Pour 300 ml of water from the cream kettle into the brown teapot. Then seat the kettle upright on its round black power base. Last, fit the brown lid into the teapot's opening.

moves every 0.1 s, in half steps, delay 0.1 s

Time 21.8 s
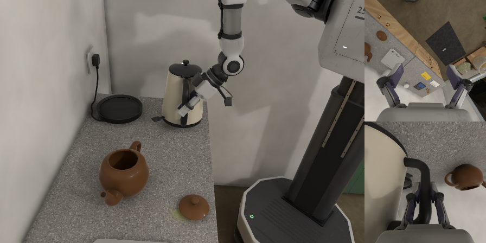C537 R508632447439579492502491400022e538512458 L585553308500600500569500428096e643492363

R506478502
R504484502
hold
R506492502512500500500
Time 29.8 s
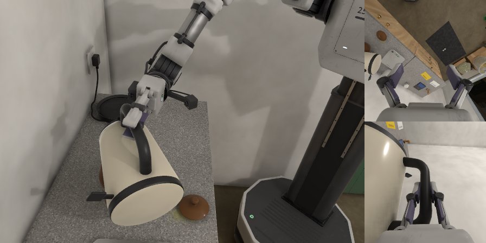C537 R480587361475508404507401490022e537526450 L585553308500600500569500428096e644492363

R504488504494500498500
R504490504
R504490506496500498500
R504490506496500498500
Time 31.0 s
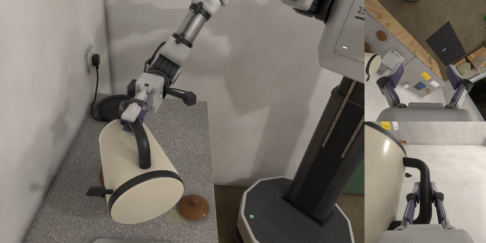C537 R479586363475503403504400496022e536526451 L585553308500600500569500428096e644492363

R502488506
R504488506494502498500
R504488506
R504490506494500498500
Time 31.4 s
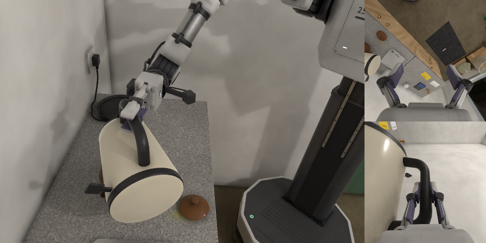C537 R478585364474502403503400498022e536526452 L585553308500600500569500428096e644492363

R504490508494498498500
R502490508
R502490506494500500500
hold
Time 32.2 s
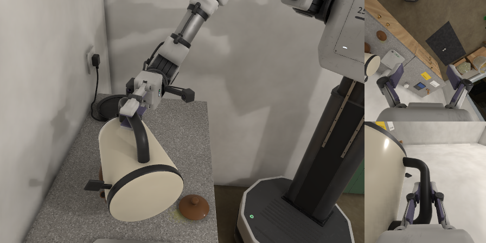C537 R478584365475500403502400500022e535527452 L585553308500600500569500428096e644492363

hold
hold
R506492502
R508490502
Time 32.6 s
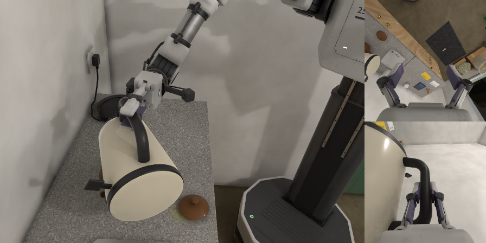C537 R478584365475499403502400500022e535527452 L585553308500600500569500428096e644492363

hold
hold
hold
hold
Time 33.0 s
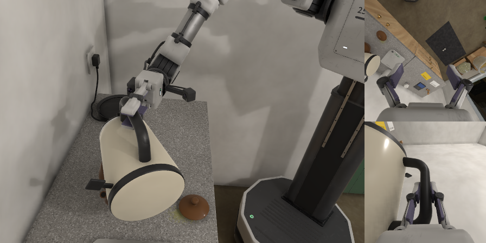C537 R479584365475499403502400500022e535526452 L585553308500600500569500428096e644492363

hold
hold
hold
hold
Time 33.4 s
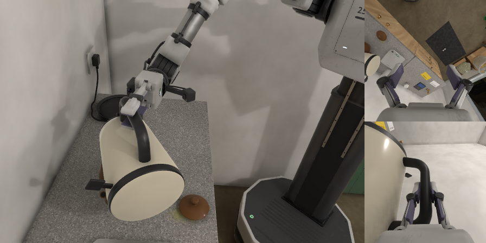C537 R478584365475499403502400500022e535526452 L585553308500600500569500428096e644492363

hold
hold
hold
hold
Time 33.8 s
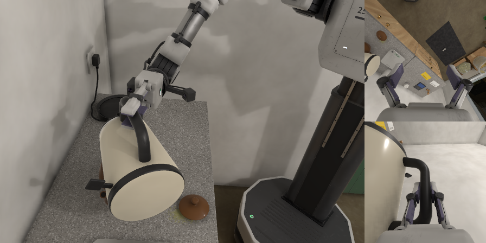C537 R478584365475499403502400500022e535526452 L585553308500600500569500428096e644492363

hold
hold
hold
hold
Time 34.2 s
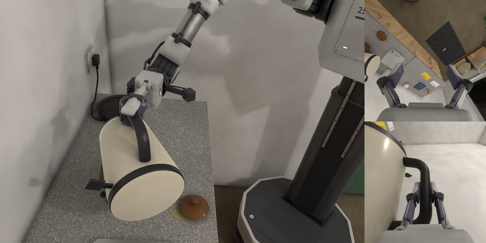C537 R478584365475499403502400500022e535526452 L585553308500600500569500428096e644492363

hold
hold
hold
hold
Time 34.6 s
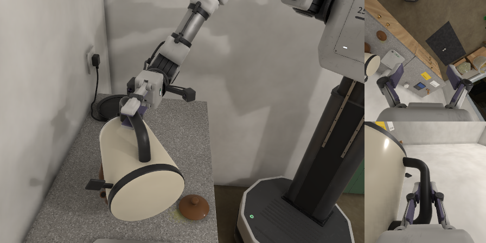C537 R478584365475499403502400500022e535526452 L585553308500600500569500428096e644492363

hold
hold
hold
hold
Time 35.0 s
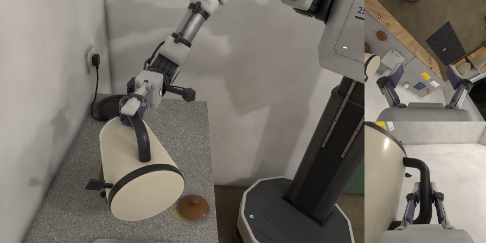C537 R478584365475499403502400500022e535526452 L585553308500600500569500428096e644492363

hold
hold
hold
hold
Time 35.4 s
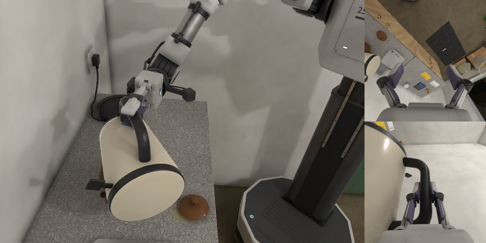C537 R478584365475499403502400500022e535526452 L585553308500600500569500428096e644492363

hold
hold
hold
hold
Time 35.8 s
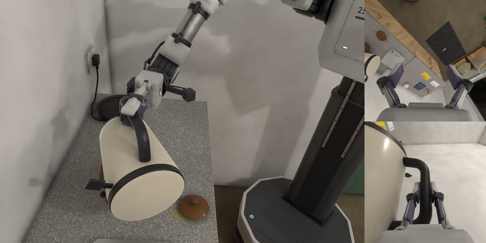C537 R478584365475499403502400500022e535526452 L585553308500600500569500428096e644492363

hold
hold
hold
hold
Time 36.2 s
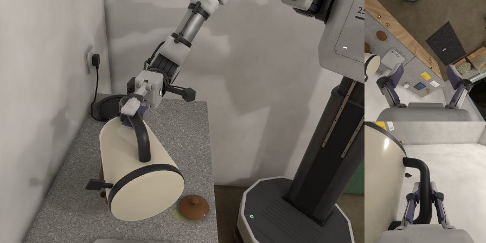C537 R478584365475499403502400500022e535526452 L585553308500600500569500428096e644492363

hold
hold
hold
hold
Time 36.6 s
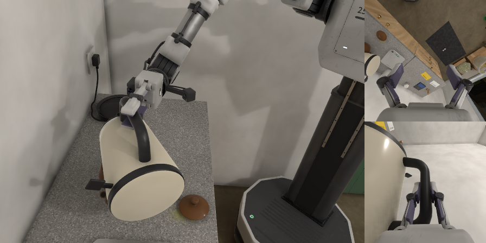C537 R478584365475499403502400500022e535526452 L585553308500600500569500428096e644492363

hold
hold
hold
hold
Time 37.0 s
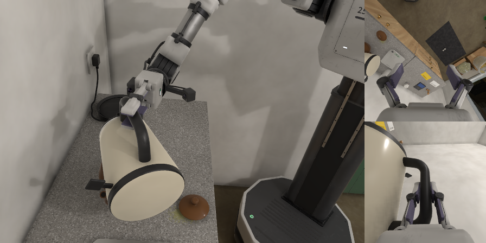C537 R478584365475499403502400500022e535526452 L585553308500600500569500428096e644492363

hold
hold
hold
hold
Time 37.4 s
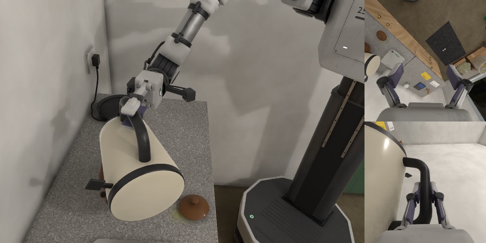C537 R478584365475499403502400500022e535526452 L585553308500600500569500428096e644492363

hold
hold
hold
hold
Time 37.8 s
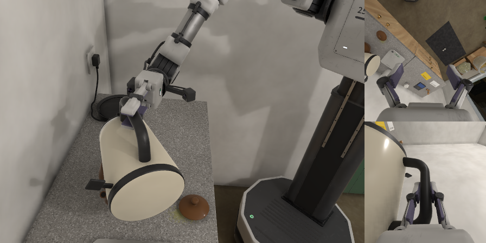C537 R478584365475499403502400500022e535526452 L585553308500600500569500428096e644492363

hold
hold
hold
hold
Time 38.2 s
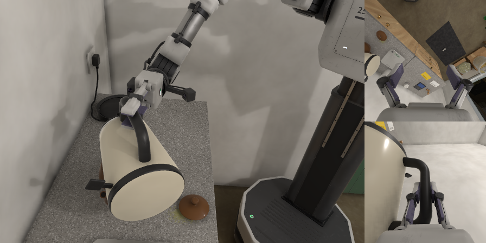C537 R478584365475499403502400500022e535526452 L585553308500600500569500428096e644492363

hold
hold
hold
hold
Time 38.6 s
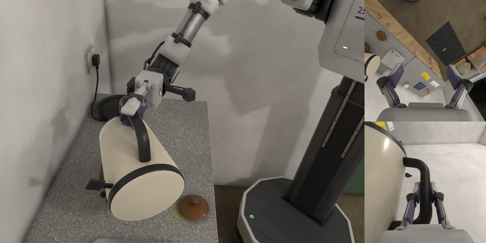C537 R478584365475499403502400500022e535526452 L585553308500600500569500428096e644492363

hold
hold
hold
hold
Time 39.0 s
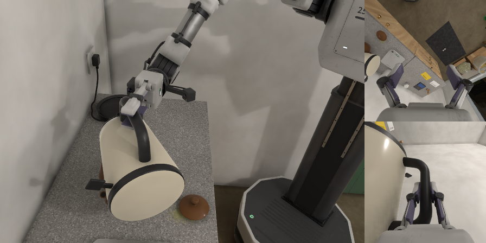C537 R478584365475499403502400500022e535526452 L585553308500600500569500428096e644492363

hold
hold
hold
hold
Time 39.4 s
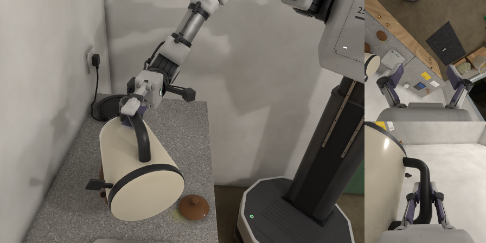C537 R478584365475499403502400500022e535526452 L585553308500600500569500428096e644492363

hold
hold
hold
hold
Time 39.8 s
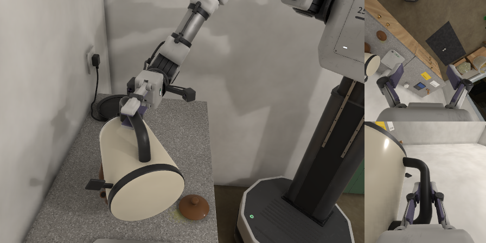C537 R478584365475499403502400500022e535526452 L585553308500600500569500428096e644492363

hold
hold
hold
hold
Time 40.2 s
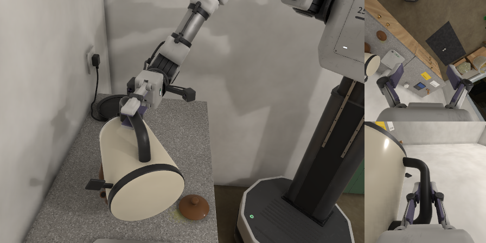C537 R478584365475499403502400500022e535526452 L585553308500600500569500428096e644492363

hold
hold
hold
hold
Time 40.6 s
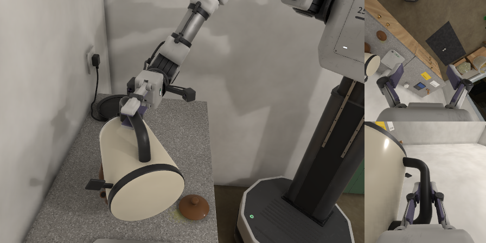C537 R478584365475499403502400500022e535526452 L585553308500600500569500428096e644492363

hold
hold
hold
hold
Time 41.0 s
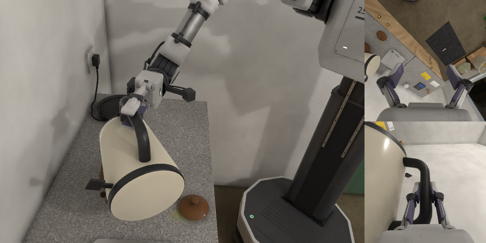C537 R478584365475499403502400500022e535526452 L585553308500600500569500428096e644492363

hold
hold
hold
hold
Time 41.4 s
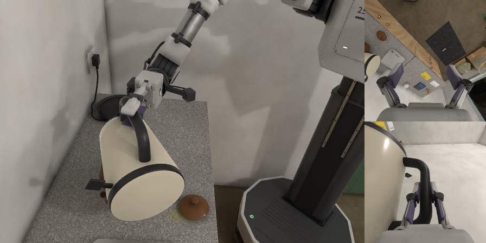C537 R478584365475499403502400500022e535526452 L585553308500600500569500428096e644492363

hold
hold
hold
hold
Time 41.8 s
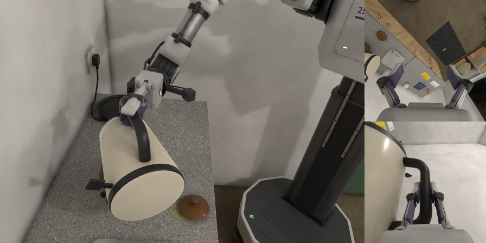C537 R478584365475499403502400500022e535526452 L585553308500600500569500428096e644492363

hold
hold
hold
hold
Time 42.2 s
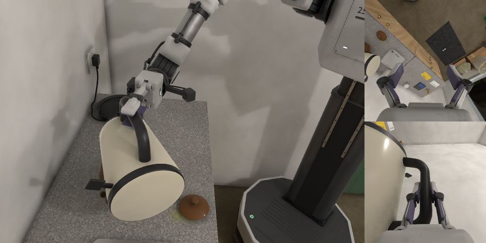C537 R478584365475499403502400500022e535526452 L585553308500600500569500428096e644492363

hold
hold
hold
hold
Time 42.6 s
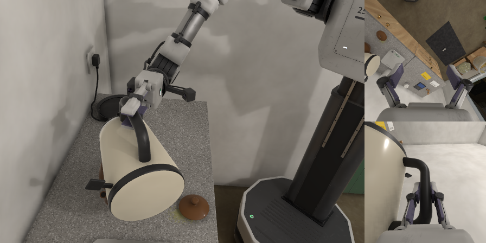C537 R478584365475499403502400500022e535526452 L585553308500600500569500428096e644492363

hold
hold
hold
hold
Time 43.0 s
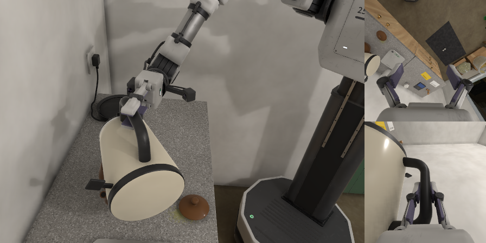C537 R478584365475499403502400500022e535526452 L585553308500600500569500428096e644492363

hold
hold
hold
hold
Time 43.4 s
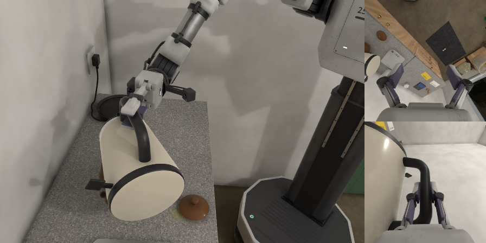C537 R478584365475499403502400500022e535526452 L585553308500600500569500428096e644492363

hold
hold
hold
hold
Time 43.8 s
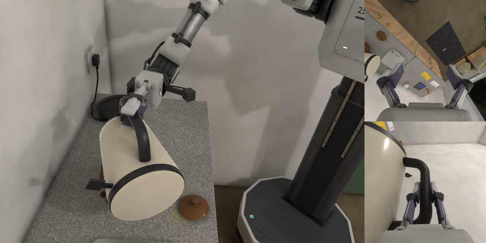C537 R478584365475499403502400500022e535526452 L585553308500600500569500428096e644492363

hold
hold
hold
hold
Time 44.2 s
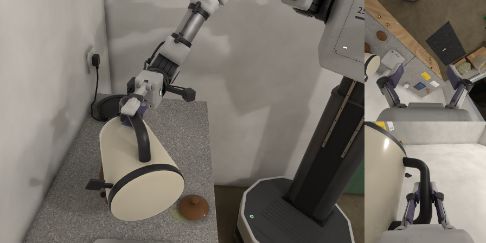C537 R478584365475499403502400500022e535526452 L585553308500600500569500428096e644492363

hold
hold
hold
hold
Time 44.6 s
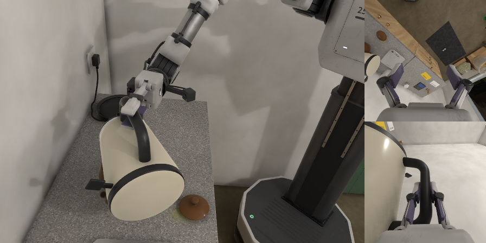C537 R478584365475499403502400500022e535526452 L585553308500600500569500428096e644492363

hold
hold
hold
hold
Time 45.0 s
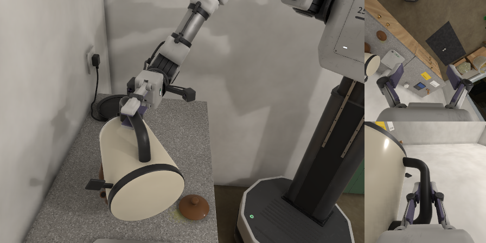C537 R478584365475499403502400500022e535526452 L585553308500600500569500428096e644492363

hold
hold
hold
hold
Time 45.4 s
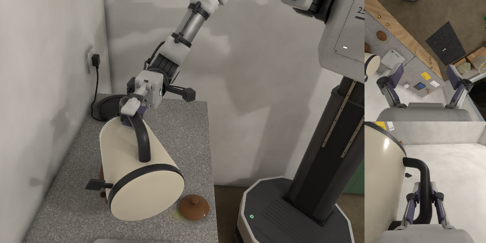C537 R478584365475499403502400500022e535526452 L585553308500600500569500428096e644492363

hold
hold
hold
hold
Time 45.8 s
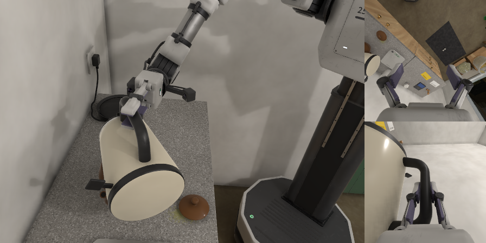C537 R478584365475499403502400500022e535526452 L585553308500600500569500428096e644492363

hold
hold
hold
hold
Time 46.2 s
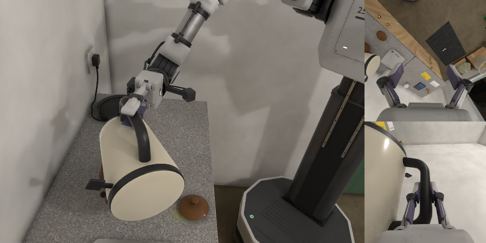C537 R478584365475499403502400500022e535526452 L585553308500600500569500428096e644492363

hold
hold
hold
hold
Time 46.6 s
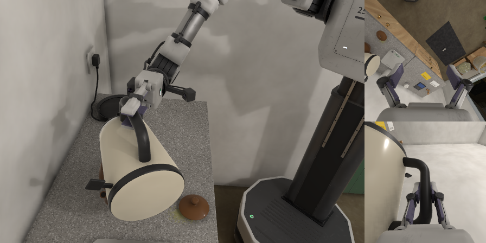C537 R478584365475499403502400500022e535526452 L585553308500600500569500428096e644492363

hold
hold
hold
hold
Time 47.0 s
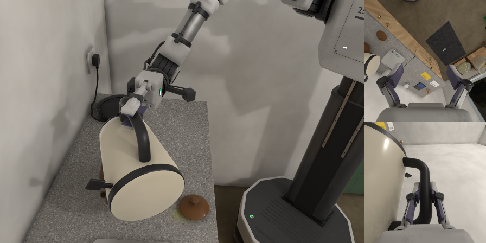C537 R478584365475499403502400500022e535526452 L585553308500600500569500428096e644492363

hold
hold
hold
hold
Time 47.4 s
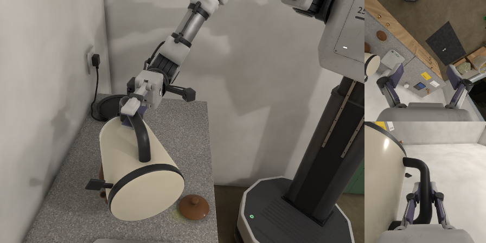C537 R478584365475499403502400500022e535526452 L585553308500600500569500428096e644492363

hold
hold
hold
hold
